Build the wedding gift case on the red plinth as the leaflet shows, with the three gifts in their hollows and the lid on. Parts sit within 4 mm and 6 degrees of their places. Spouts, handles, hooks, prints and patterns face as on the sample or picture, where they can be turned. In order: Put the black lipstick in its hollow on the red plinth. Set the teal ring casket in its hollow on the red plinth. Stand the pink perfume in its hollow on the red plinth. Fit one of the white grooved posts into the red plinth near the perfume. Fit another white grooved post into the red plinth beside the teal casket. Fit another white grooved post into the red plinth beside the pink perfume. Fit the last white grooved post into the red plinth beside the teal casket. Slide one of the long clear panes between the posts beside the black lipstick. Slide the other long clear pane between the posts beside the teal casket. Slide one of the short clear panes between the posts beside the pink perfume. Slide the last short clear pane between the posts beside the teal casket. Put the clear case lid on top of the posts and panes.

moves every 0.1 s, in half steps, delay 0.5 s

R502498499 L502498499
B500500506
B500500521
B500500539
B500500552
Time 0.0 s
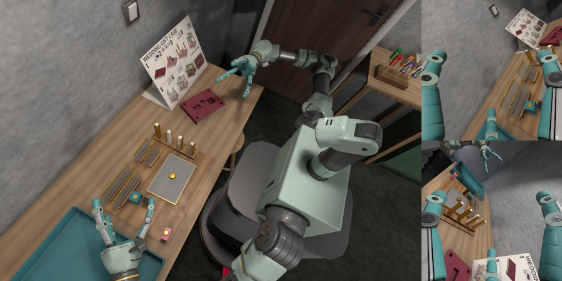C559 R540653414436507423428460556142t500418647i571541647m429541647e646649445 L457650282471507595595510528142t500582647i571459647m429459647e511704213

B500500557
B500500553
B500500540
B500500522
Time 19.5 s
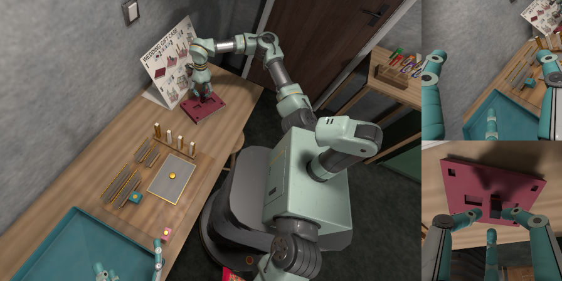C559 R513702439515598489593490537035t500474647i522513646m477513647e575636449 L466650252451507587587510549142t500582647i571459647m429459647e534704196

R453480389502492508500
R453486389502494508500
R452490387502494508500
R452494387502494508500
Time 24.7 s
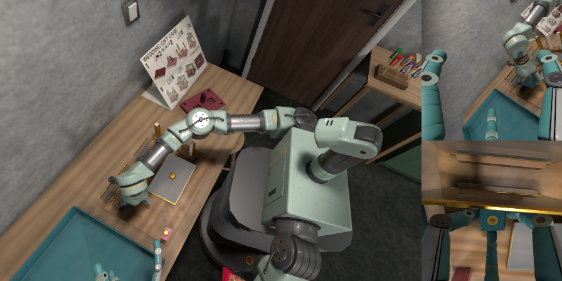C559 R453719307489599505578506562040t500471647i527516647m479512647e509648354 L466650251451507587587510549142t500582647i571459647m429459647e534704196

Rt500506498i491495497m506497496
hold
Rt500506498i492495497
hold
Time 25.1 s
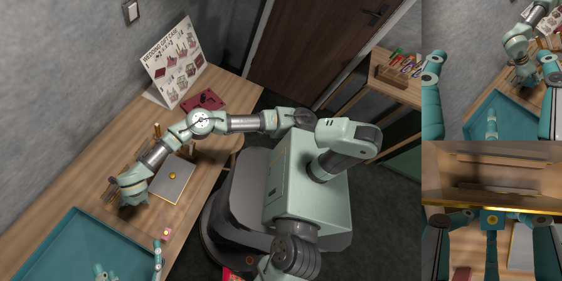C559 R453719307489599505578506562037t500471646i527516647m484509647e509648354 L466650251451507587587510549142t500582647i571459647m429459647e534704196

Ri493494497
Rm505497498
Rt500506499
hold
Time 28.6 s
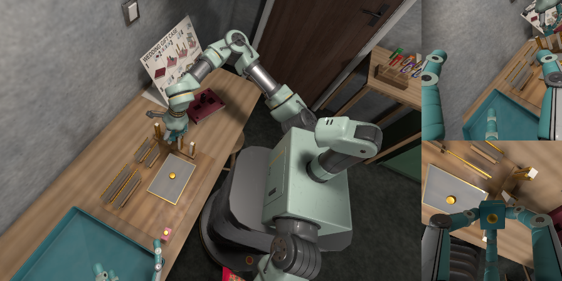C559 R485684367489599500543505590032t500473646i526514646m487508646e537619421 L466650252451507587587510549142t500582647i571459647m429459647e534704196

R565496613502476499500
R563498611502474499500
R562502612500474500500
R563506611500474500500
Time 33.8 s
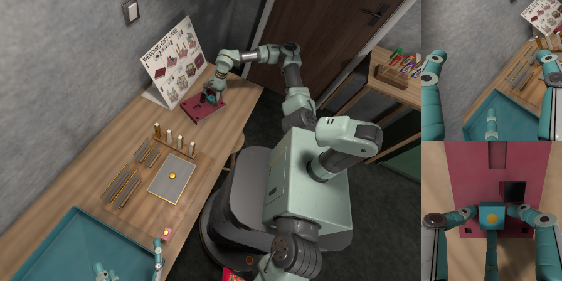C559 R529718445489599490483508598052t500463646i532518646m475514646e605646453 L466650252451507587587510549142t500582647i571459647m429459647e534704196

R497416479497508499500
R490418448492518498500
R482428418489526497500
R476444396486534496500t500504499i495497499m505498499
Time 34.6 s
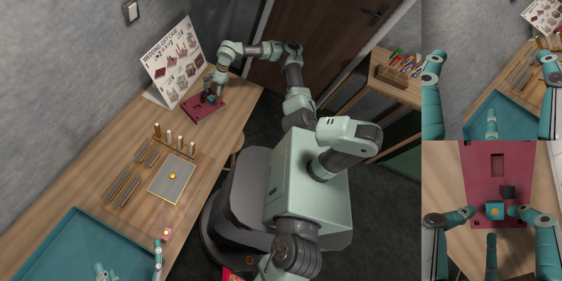C559 R528704441488599488488510599056t500464646i531518646m469517646e605644453 L466650252451507587587510549142t500582647i571459647m429459647e534704196

R474474385481538495500m498501501e437480491
R474478385481538495500e432478487
R475482387482540492500e428480484
R475482387481540491500e423480480
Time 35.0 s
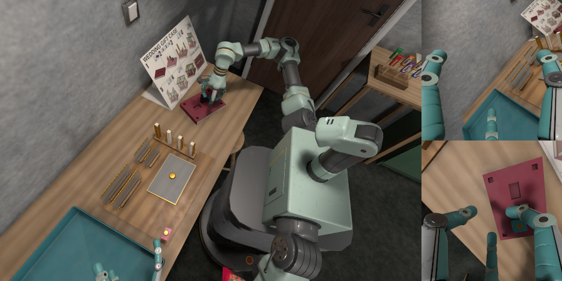C559 R523695421487598482511519597052t500465647i529517646m471517646e598640453 L466650252451507587587510549142t500582647i571459647m429459647e534704196

R475484387481538491500
R474486385481538491500
R475488387482538490500
R475490387482538490500
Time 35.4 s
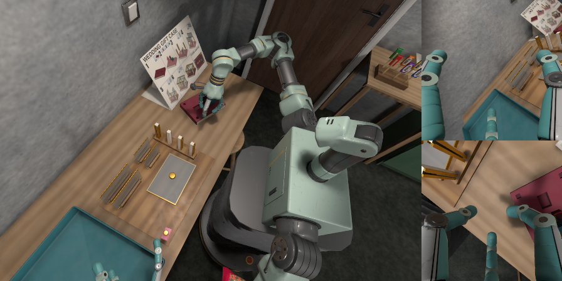C559 R518691399486596475535529589053t500465647i530518647m470517647e586635451 L466650252451507587587510549142t500582647i571459647m429459647e534704196

R475490387481536488500
R475492387479536489500e414496453
R473494388478538487500
R475496387480538486500
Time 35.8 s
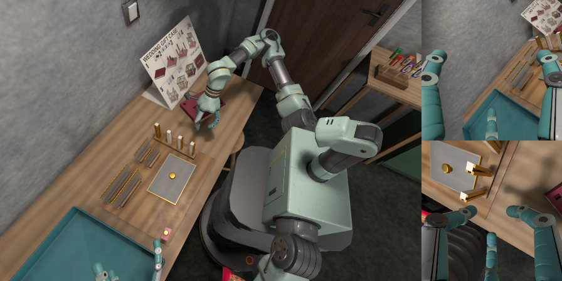C559 R512688378484593468557535574053t500465647i530518647m470517647e571631447 L466650252451507587587510549142t500582647i571459647m429459647e534704196

R475498387480536486500
R475500387480534486500
R475502387479534484500
R474504390481536483500e426518425
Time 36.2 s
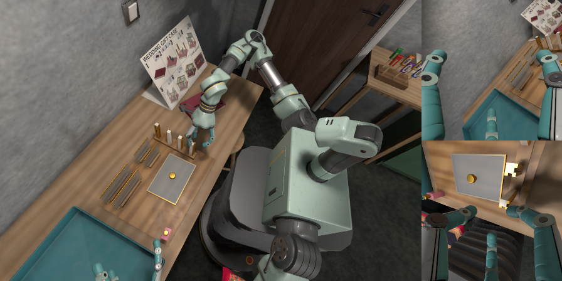C559 R507687356483591461575537554053t500465647i530518647m470517647e555630439 L466650252451507587587510549142t500582647i571459647m429459647e534704196

R476506389481536483500e430522421
R476506389481534483500e434528416
R475510387478534483500e439540417
R473512388478532483500e446540416
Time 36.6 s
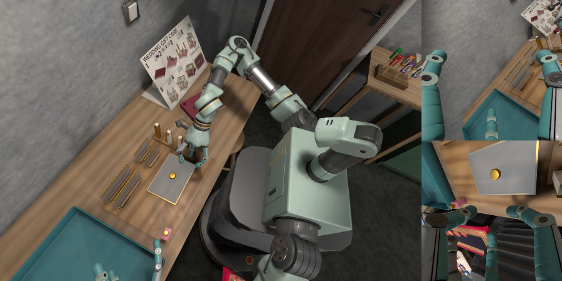C559 R502686335481587454589535530053t500465647i530518647m470517647e539631427 L466650252451507587587510549142t500582647i571459647m429459647e534704196

R474518390479532480500
R476522389479532480500
R477528390479532480500
R480538403481528483500
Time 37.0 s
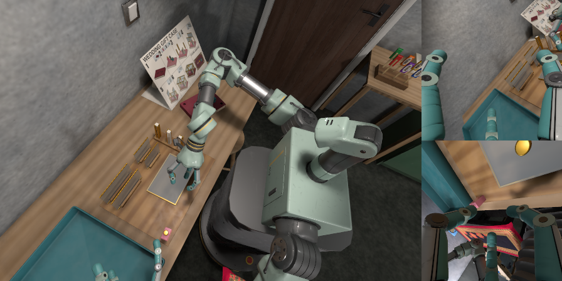C559 R497688313480583449596527506053t500465647i530518647m470517647e525635412 L466650251451507587587510549142t500582647i571459647m429459647e534704196

R483546420485522486500
R490544448489514490500
R496538474495508496500
R501522495
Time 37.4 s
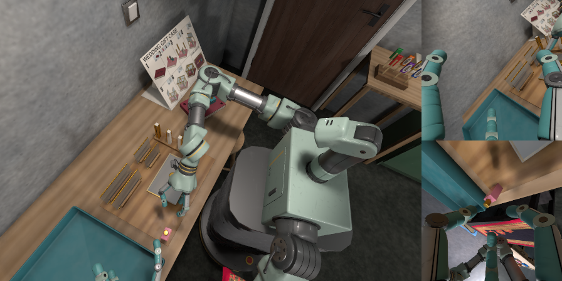C559 R491691292479579442598513483053t500465647i530518647m470517647e515643396 L466650251451507587587510549142t500582647i571459647m429459647e534704196

R503508501
hold
hold
hold
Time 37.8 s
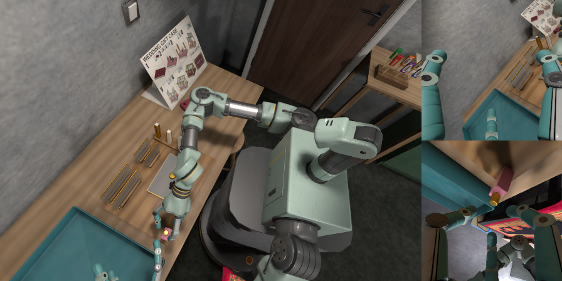C559 R488699276478575437595501468053t500465647i530518647m470517647e511655382 L466650251451507587587510549142t500582647i571459647m429459647e534704196

hold
R504498502
R505498504
hold
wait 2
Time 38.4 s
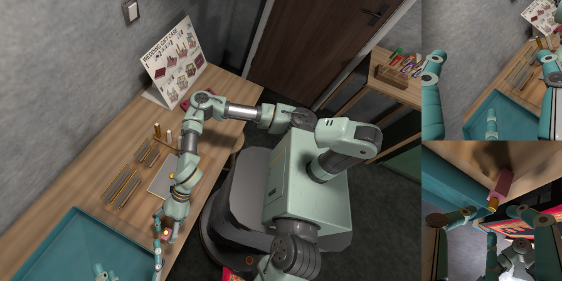C559 R487702275477575437594500466053t500465647i530518647m470517647e511658381 L466650251451507587587510549142t500582647i571459647m429459647e534704196

R500510500
R500526500499500498500
R499538498
R500542500497502499500
R502542499e504530495
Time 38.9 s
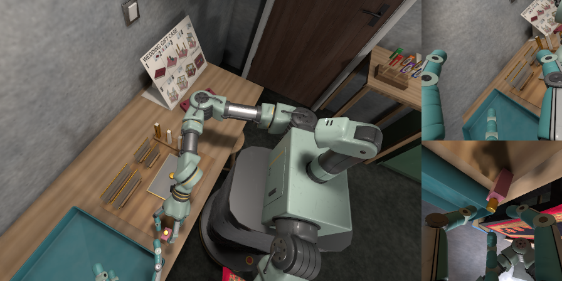C559 R487703275477575437594500466053t500465647i530518647m470517647e511658382 L466650251451507587587510549142t500582647i571459647m429459647e534704196

R503540501
R503532501
R503528501
R503516501
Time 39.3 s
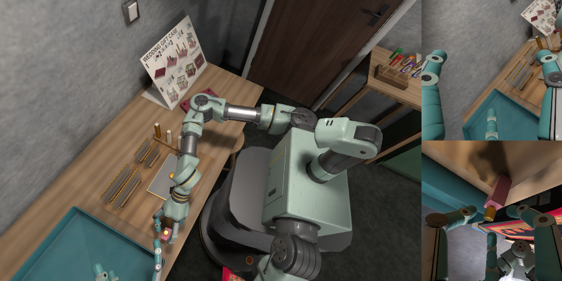C559 R487708275478575437594499466053t500465647i530518647m470517647e512661381 L466650251451507587587510549142t500582647i571459647m429459647e534704196

hold
hold
Rt500505500i496497500m504498500
Rt500506500i495497500m504497500
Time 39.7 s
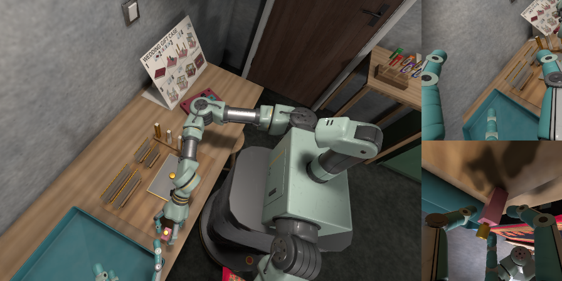C559 R487715275477574437594499466053t500465647i530518647m470517647e512666381 L466650251451507587587510549142t500582647i571459647m429459647e534704196

Rt500506500i495497500m504497500
Rt500506500i495497500m504497500
Rt500506500i495497500m505498500
Rt500506500i495497500m505498500
Rt500506500i495497500m505498500
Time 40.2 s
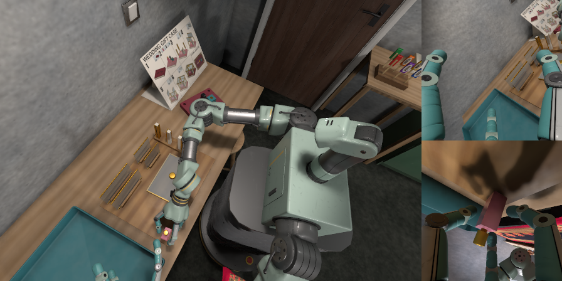C559 R487717274477574437594499466052t500466647i529517647m471517647e513668381 L466650251451507587587510549142t500582647i571459647m429459647e534704196

Rt500501499i499499499m505497500
Rm505496500
Rm505496499
Rm505496499
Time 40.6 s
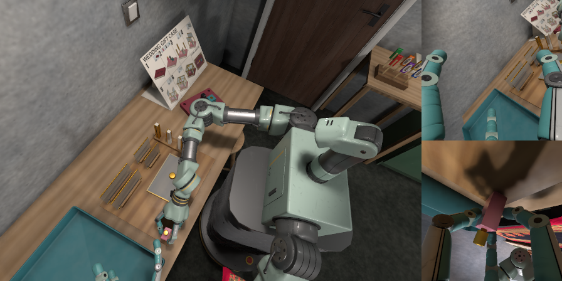C559 R487717274477574437594499466038t500474647i523513647m476514647e513668381 L466650251451507587587510549142t500582647i571459647m429459647e534704196

Rm505496499
Rm505496499
Rm502498499
Rt500506498i495497498m505496497
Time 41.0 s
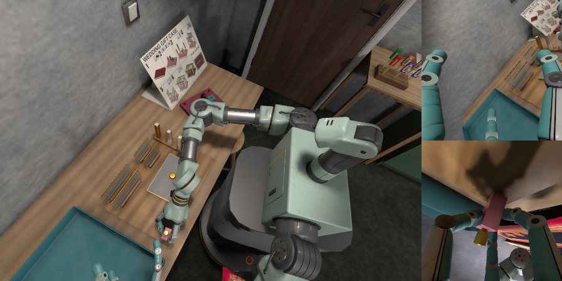C559 R487717274477574437594499466033t500475647i521513647m480513647e513668381 L466650251451507587587510549142t500582647i571459647m429459647e534704196

Rt500509497i491495497m508493495
Rt500511496i490494496m510491494
Ri493495497
Rt500511496i496495498
Rt500510496i498495498m506491496
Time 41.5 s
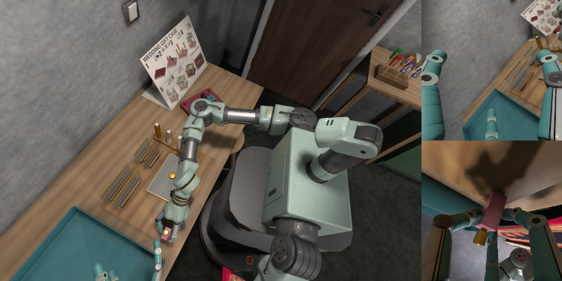C559 R487717274477574437594499466031t500474647i521512646m484511647e513668381 L466650251451507587587510549142t500582647i571459647m429459647e534704196

hold
hold
R509482507503498501500m504490496
R516466516506494503500
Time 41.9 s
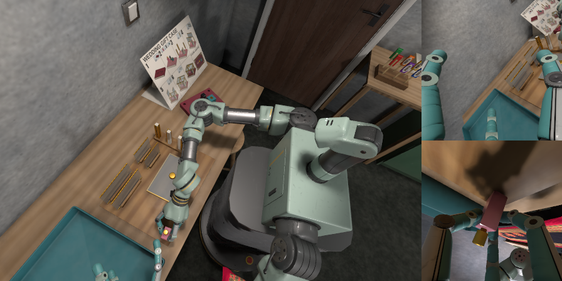C559 R487717274477574437594499466024t500475647i515510645m487511646e513668381 L466650251451507587587510549142t500582647i571459647m429459647e534704196

R532456534513486506500i499495499m504489497
R546460554517476509500
R555468570522470510500
R558472575524466509500e508426549
R556478579524464509500e512426544 Le498502501
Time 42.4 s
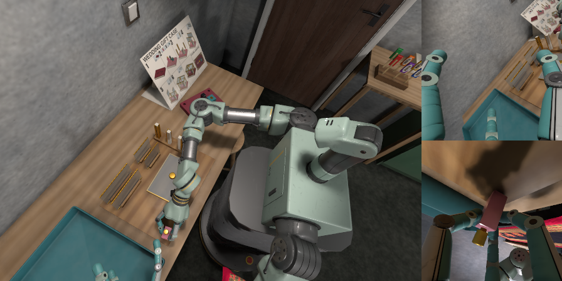C559 R488716275478575437594500466023t500475647i515510644m488510645e513668381 L466650251451507587587510549142t500582647i571459647m429459647e534704196

R553480578524464509500t500512496i500495499m503489496
R549482578523464507500
R546484577523462507500
R542486579522462506500
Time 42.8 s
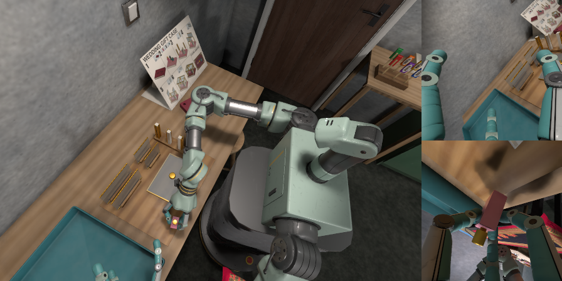C559 R496709285482580443598508481024t500474647i515510645m488510646e513657387 L466650252451507587587510549142t500582647i571459647m429459647e534704196

R540486579521462504500
R535488579520462502500t500512495i501495499
R535490579520460502500
R532490581519460500500
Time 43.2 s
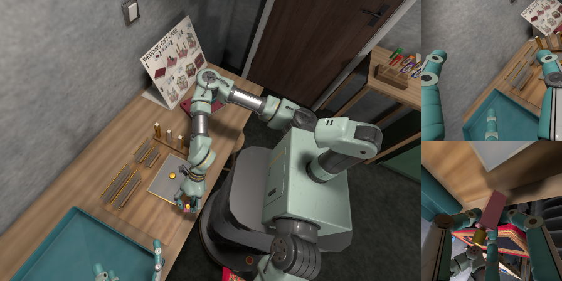C559 R505706300490587453599515506024t500474647i516509645m487509646e515644396 L466650251451507587587510549142t500582647i571459647m429459647e534704196

R529490580519460500500
R526490580516460500500e531464533
R525492581515458498500e532466534
R522492580514458496500
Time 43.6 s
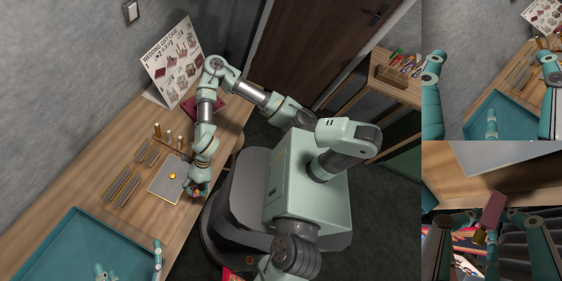C559 R512705315498593463593515532024t500474647i516509645m488509646e520635404 L466650252451507587587510549142t500582647i571459647m429459647e534704196

R520494581514458496500t500513495m502490497
R516494581514458496500
R514496582513458495500
R512494583512458493500
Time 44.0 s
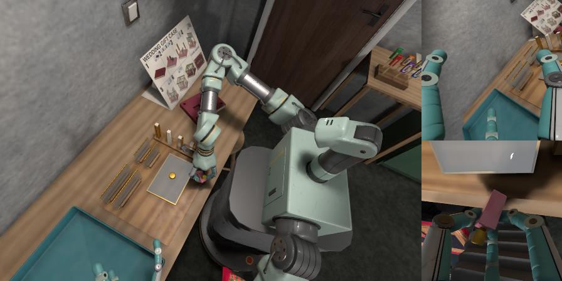C559 R517703330505596474582510556024t500474647i516509645m488509646e526628411 L466650252451507587587510549142t500582647i571459647m429459647e534704196

R509496583511458491500
R507496582511458491500
R505498583510458489500
R503498584509458488500
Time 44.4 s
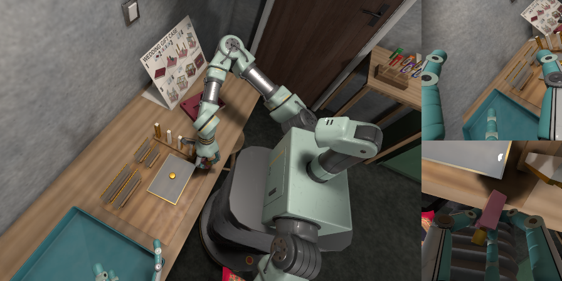C559 R521703345513598485564503577024t500474647i516509645m488509646e532623417 L466650252451507587587510549142t500582647i571459647m429459647e534704196

R502498585508458486500
R499498584508458486500
R496498584507458484500
R493500586507458484500
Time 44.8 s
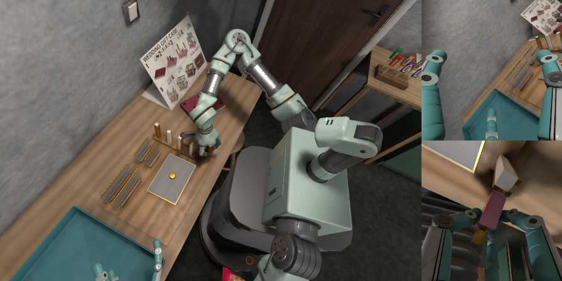C559 R522702361522598497541494591024t500474647i516509645m488509646e537620422 L466650252451507587587510549142t500582647i571459647m429459647e534704196

R490500585506460483500e506500506
R488502586505460481500e501518509
R485502585504460479500e501526513
R484504586501460478500e496528509
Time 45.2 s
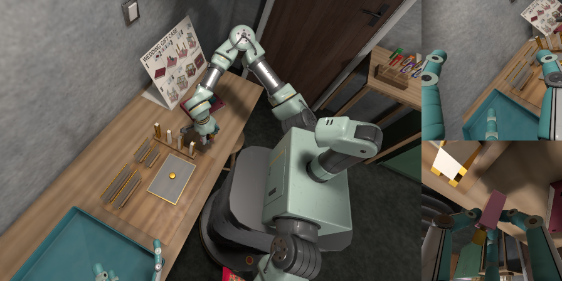C559 R522702377529595509515487598024t500474647i516509645m488509646e541617425 L466650252451507587587510549142t500582647i571459647m429459647e534704196

R481504586501462478500e494526506
R477504586501462478500e489526502
R474506585502462476500e485526498
R470506587501464474500e479526492
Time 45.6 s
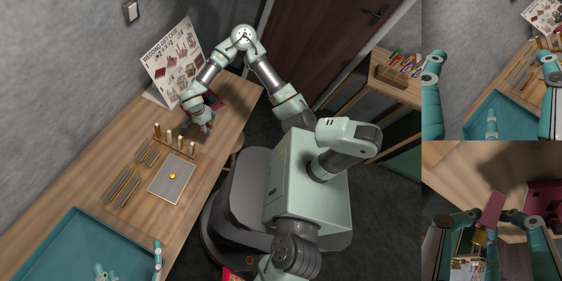C559 R520703393537591520488483598024t500474647i516509645m488509646e543617426 L466650251451507587587510549142t500582647i571459647m429459647e534704196

R468508587501464474500e477526488
R466510583499468475500e473532486
R467514573498470478500e471532482
R475520552499478482500
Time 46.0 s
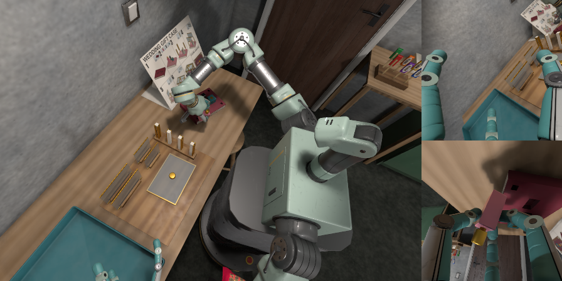C559 R516704410543585530462487592024t500474647i516509645m488509646e543622428 L466650252451507587587510549142t500582647i571459647m429459647e534704196

R485524530
R495516512500494496500
R500506504
hold
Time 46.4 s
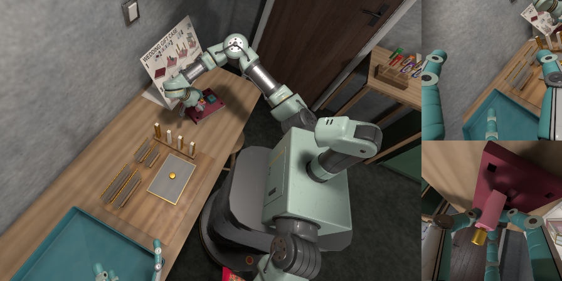C559 R510706426550577540442495581024t500474647i516509645m488509646e539627427 L466650252451507587587510549142t500582647i571459647m429459647e534704196

hold
hold
hold
hold
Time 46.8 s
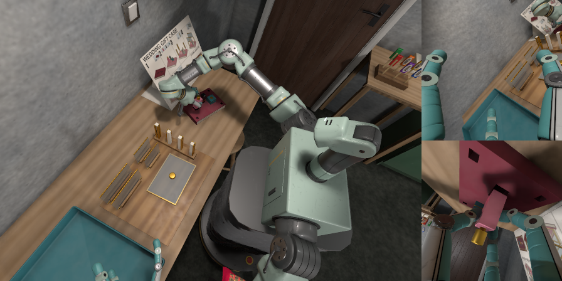C559 R507710432551574544436500576024t500474647i516509645m488509646e536631424 L466650252451507587587510549142t500582647i571459647m429459647e534704196

R502498499
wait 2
R503498501497502499500
R501500502497504499500
R501502502496506498500
R502502503496506498500
R502502503496504498500
R502502503496504498500
